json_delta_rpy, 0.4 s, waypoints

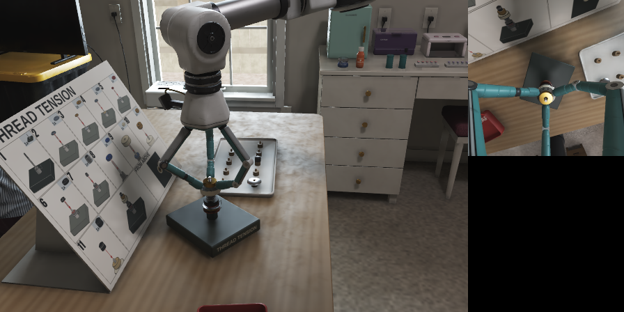R 570 -43 75, 0 0 -100, -65 -76 0, 28, tips 0 -20 167, 17 11 167, -18 10 167. Base. Camera 300 582 494, 30 -84 -45, -95 -32 -3

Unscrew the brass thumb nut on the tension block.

{"arm": {"position": {"x": -0.6, "y": 0.0, "z": -0.4}, "rotation": {"roll": 0.2, "pitch": 0.2, "yaw": -57.5}, "thumb": {"thumb_x": 0.0, "thumb_y": 0.0, "thumb_z": -0.1}, "index": {"index_x": 0.1, "index_y": 0.0, "index_z": -0.1}, "middle": {"middle_x": 0.5, "middle_y": -0.4, "middle_z": -0.1}}, "base": {"forward": 0.1, "left": 0.0, "turn_left": 0.0}}
